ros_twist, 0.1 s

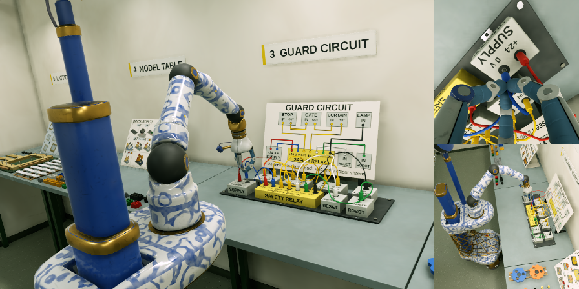R 613 155 851, 16 4 -99, 95 27 17, 2, tips 0 -9 144, 9 4 145, -9 4 145. Base. Camera -554 -710 1322, 74 63 -24, 63 -77 -12

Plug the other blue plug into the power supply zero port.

twist: {linear: {x: 0.000, y: -0.001, z: -0.038}, angular: {x: 0.00, y: 0.00, z: 0.00}}
gripper: {position: 0.000}
thumb: {thumb_x: 0.000, thumb_y: 0.000, thumb_z: 0.000}
index: {index_x: 0.000, index_y: 0.000, index_z: 0.000}
middle: {middle_x: 0.000, middle_y: 0.000, middle_z: 0.000}
cmd_vel: {linear: {x: 0.000, y: 0.000}, angular: {z: 0.00}}
